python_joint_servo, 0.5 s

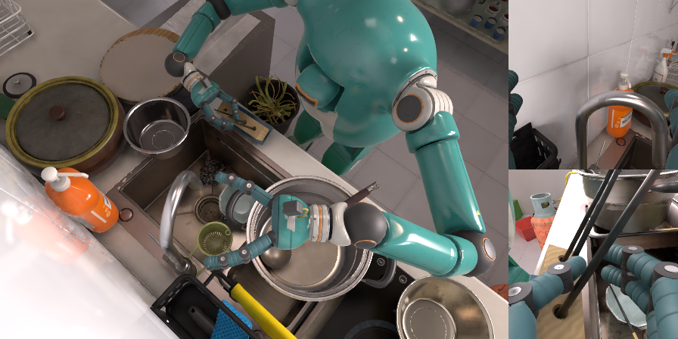R joints 38 53 -29 106 129 -67 15, 366 -74 331, -26 93 -24, 96 27 -1, 12, tips 0 -15 145, 12 14 147, -12 15 147. L joints 47 79 -1 112 -96 35 -84, 577 260 651, 82 -57 -7, -57 -82 -3, 126, tips 0 75 145, 12 -74 147, -12 -74 147. Torso joints 458. Base. Camera 640 433 1228, -25 -34 -91, -85 52 4
right.servo_j([0.668, 0.929, -0.500, 1.846, 2.258, -1.176, 0.253])
right.gripper.move(0.012)
right.move_thumb(0.000, -0.015, 0.145)
right.move_index(0.012, 0.014, 0.147)
right.move_middle(-0.012, 0.015, 0.147)
left.servo_j([0.815, 1.371, -0.014, 1.960, -1.674, 0.608, -1.460])
left.gripper.move(0.126)
left.move_thumb(0.000, 0.075, 0.145)
left.move_index(0.012, -0.074, 0.147)
left.move_middle(-0.012, -0.074, 0.147)
torso.move(0.458)
base.move(0.000, 0.000, 0.000)

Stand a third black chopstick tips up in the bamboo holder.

right.servo_j([1.035, 0.786, -0.782, 1.664, 1.990, -1.273, 0.451])
right.gripper.move(0.014)
right.move_thumb(0.000, -0.016, 0.146)
left.servo_j([0.813, 1.371, -0.011, 1.960, -1.671, 0.607, -1.463])
